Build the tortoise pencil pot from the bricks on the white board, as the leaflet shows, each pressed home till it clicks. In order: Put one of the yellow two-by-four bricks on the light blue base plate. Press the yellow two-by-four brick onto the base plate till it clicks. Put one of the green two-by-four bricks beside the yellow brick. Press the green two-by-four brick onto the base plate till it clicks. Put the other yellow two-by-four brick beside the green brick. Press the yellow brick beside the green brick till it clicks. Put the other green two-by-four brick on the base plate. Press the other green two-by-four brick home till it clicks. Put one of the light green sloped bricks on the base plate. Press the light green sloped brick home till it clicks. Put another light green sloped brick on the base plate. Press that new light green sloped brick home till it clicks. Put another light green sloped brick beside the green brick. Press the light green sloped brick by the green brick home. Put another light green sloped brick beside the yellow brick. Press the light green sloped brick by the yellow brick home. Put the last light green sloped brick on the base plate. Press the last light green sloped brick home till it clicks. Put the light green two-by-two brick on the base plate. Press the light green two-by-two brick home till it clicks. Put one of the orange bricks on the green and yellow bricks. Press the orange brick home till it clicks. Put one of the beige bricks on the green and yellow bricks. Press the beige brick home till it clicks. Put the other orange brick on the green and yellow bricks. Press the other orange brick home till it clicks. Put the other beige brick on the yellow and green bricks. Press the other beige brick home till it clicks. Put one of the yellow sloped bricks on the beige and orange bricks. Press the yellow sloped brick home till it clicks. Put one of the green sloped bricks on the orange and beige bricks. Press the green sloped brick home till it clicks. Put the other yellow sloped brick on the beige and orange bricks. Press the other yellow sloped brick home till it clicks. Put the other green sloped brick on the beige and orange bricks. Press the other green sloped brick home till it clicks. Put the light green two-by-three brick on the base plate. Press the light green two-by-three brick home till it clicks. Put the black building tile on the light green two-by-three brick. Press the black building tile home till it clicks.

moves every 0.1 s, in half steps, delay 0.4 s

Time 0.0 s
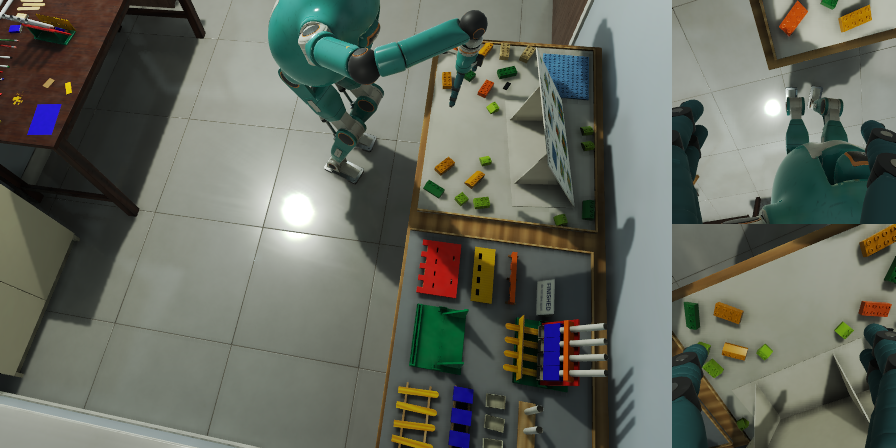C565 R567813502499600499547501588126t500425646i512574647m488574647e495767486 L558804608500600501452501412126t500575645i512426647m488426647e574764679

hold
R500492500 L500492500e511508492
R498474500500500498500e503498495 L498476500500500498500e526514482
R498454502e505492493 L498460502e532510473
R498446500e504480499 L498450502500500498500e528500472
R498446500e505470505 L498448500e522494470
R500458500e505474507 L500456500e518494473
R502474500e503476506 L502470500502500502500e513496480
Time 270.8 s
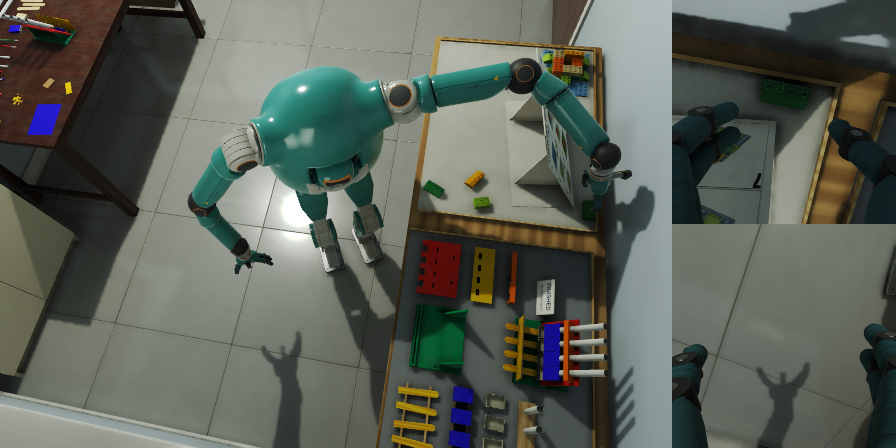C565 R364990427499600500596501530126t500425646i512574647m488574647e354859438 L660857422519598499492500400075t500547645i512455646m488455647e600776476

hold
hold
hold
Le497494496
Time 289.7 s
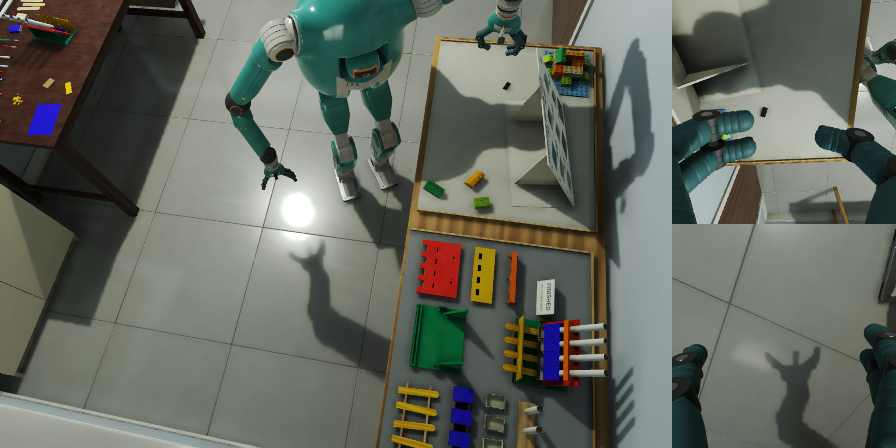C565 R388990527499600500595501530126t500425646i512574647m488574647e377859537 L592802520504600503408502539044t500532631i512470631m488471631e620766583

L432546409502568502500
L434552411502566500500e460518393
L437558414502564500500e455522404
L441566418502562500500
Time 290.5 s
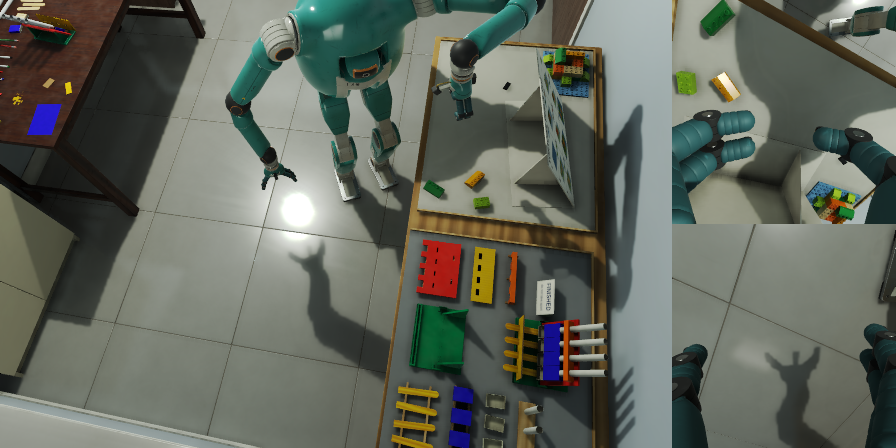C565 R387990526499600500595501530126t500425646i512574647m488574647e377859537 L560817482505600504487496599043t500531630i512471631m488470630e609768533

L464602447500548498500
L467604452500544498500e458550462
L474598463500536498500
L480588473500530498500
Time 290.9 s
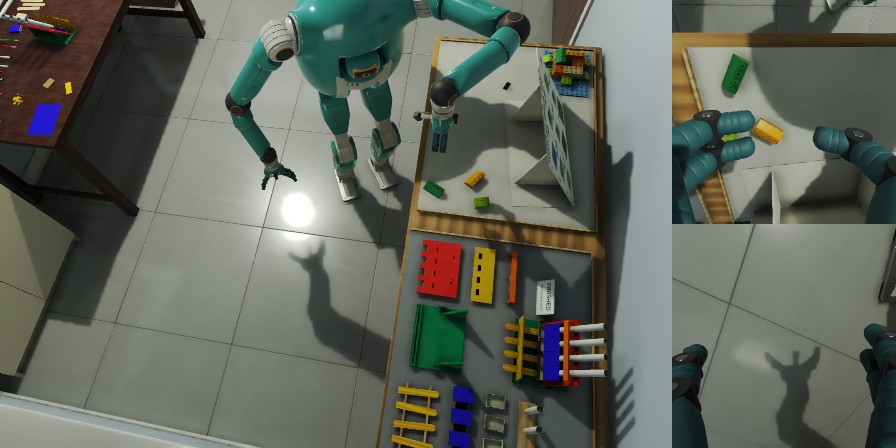C565 R388990527499600500595501530126t500425646i512574647m488574647e377859537 L549835466508600504530494595043t500531630i512471631m488470630e598778516

L487570484500522500500
L493548491500514500500
L497526496
L498508498498502500500
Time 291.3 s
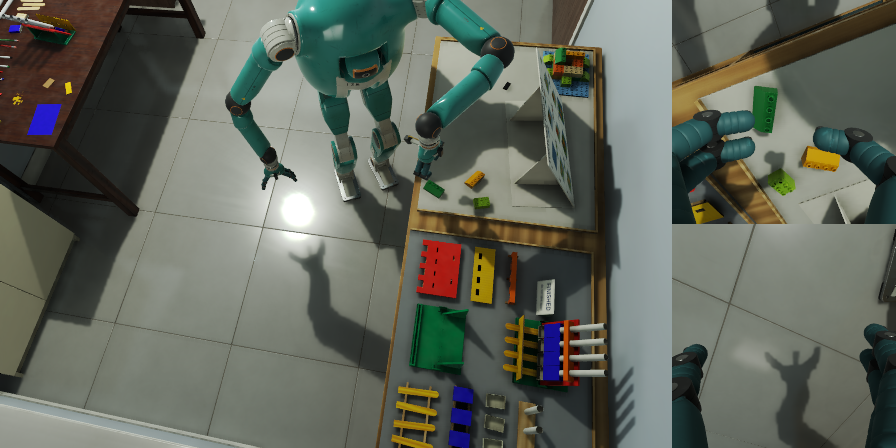C565 R388990527499600500595501530126t500425646i512574647m488574647e377859537 L541857456510599502559492581043t500531630i512471631m488470630e589789507

hold
hold
L509514493500496500500
L516530485500494500500
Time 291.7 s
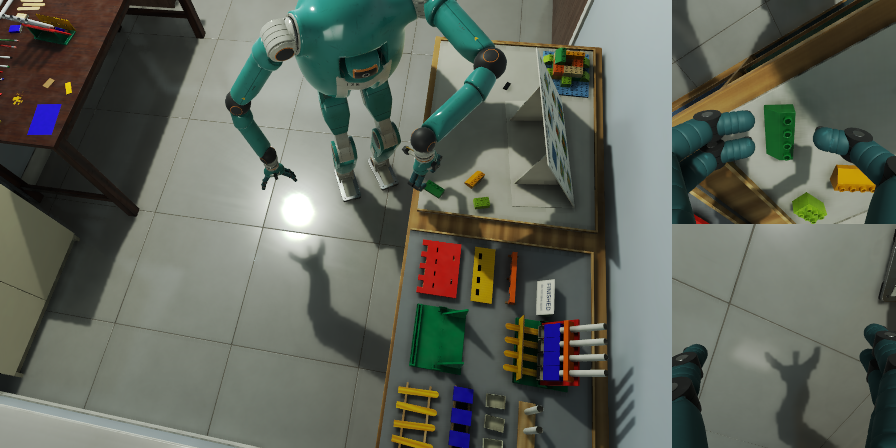C565 R388990527499600500595501530126t500425646i512574647m488574647e377859537 L539868453511599502568492573043t500531630i512471631m488470630e585796505

L516542487500494500500e489494494
L513542490500494500500e487478492
L507526493e491486495
Le498498498
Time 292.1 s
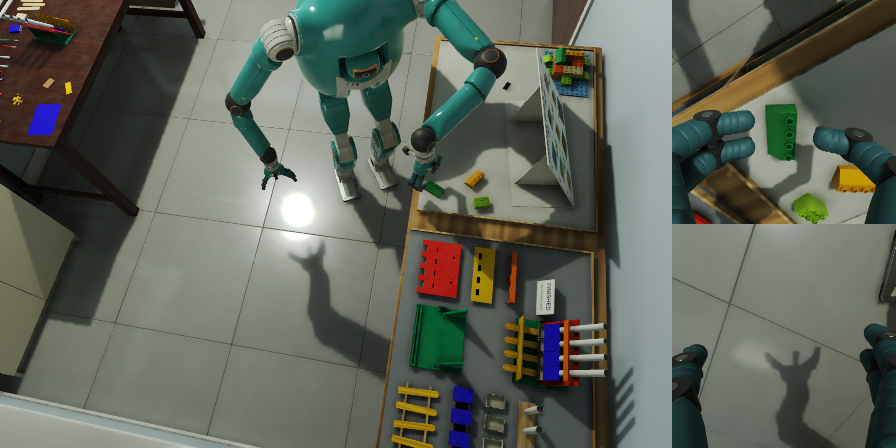C565 R388990527499600500595501530126t500425646i512574647m488574647e377859537 L540869453511599501567492574043t500531630i512471631m488470630e585796505

hold
hold
hold
hold
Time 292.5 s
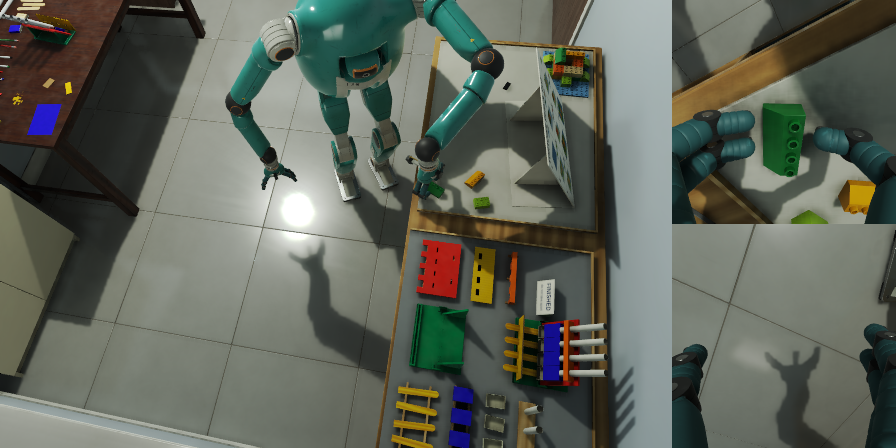C565 R387991527499600500595501530126t500425646i512574647m488574647e377859537 L543877451511599502564492576043t500531630i512471631m488470630e583795503

B501499500
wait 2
B500499500
B500498500
L500500500 B501498500
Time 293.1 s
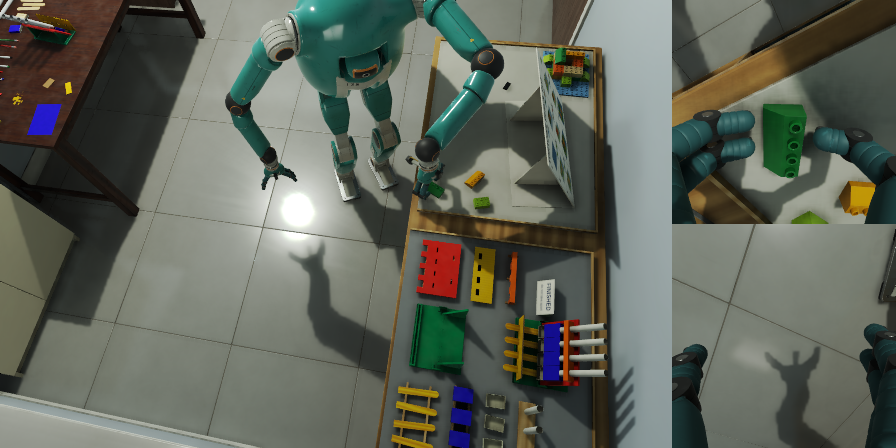C565 R387990527499600500595501530126t500425646i512574647m488574647e377859537 L543877450511599501564492576043t500531630i512471631m488470630e583795503

B501497500
B501497500
B501497499
B502497499
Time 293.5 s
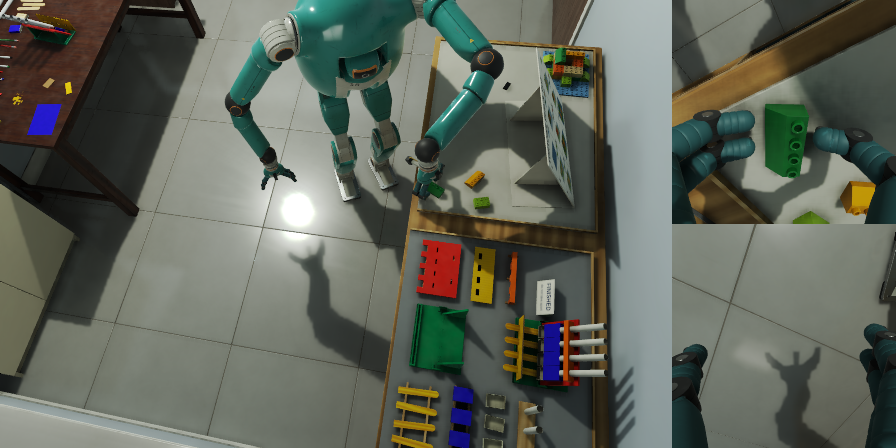C565 R387990526499600500595501530126t500425646i512574647m488574647e376859537 L542877450511599501564492576043t500531630i512471631m488470630e582795503

B502496500
B502495500
B502495500
B502496500
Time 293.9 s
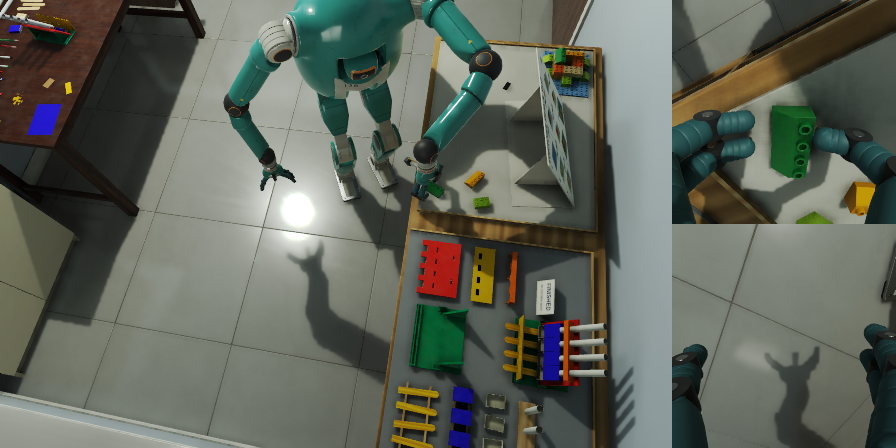C565 R386990525499600500596501530126t500425646i512574647m488574647e375859536 L541877449511599501564492576043t500531630i512471631m488470630e581795502

B501496500
B501495499
B502495499
B502495500
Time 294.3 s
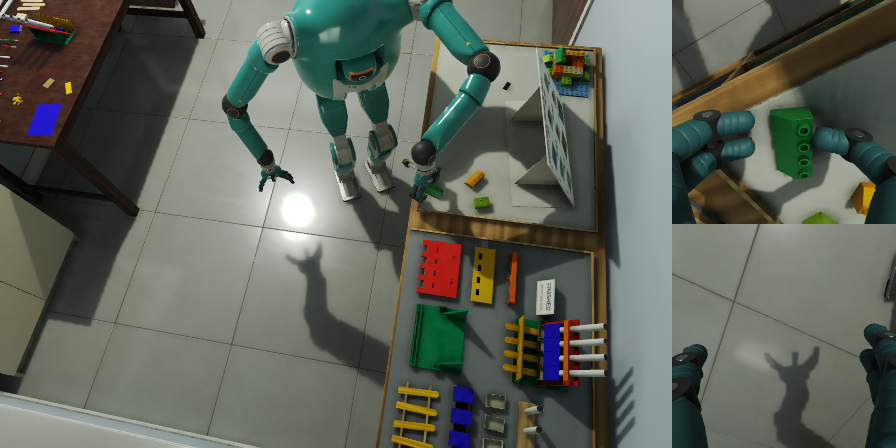C565 R384990524499600500596501530126t500425646i512574647m488574647e374859535 L539877448511599501564492576043t500531630i512471631m488470630e580795501

B502495500
B502495500
B502495499
B502495499
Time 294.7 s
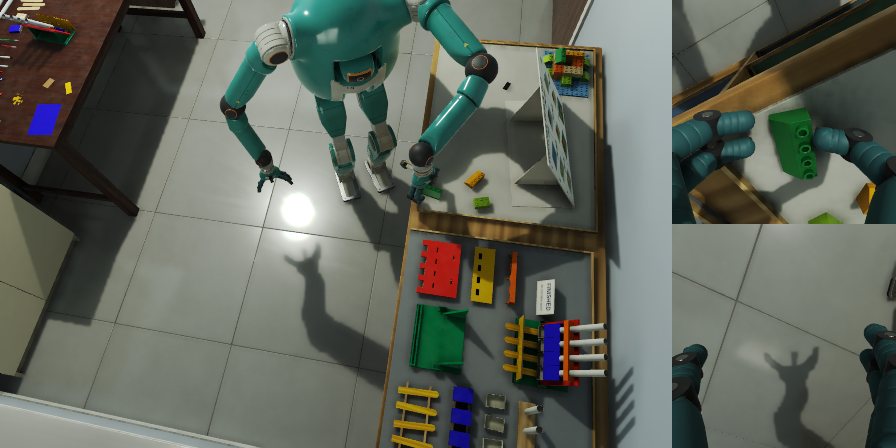C565 R383990523499600500596501529126t500425646i512574647m488574647e372859534 L537877446511599501564492576043t500531630i512471631m488470630e578795499

B502495500
B502495500
B502495500
B502496500
